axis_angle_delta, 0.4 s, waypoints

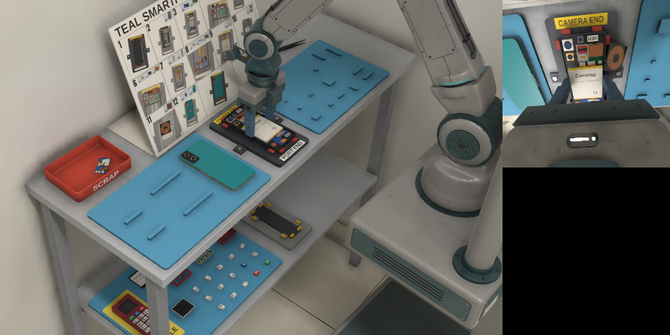R 486 126 37, -1 0 -100, 7 -100 0, 61. Base. Camera -347 1124 1134, 47 -55 -69, -74 -67 4

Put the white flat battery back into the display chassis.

position: 0.0 0.0 -1.1; rotation: -0.75 0.64 -0.17 0.2; gripper: 5.3
base: 0.0 0.0 0.0
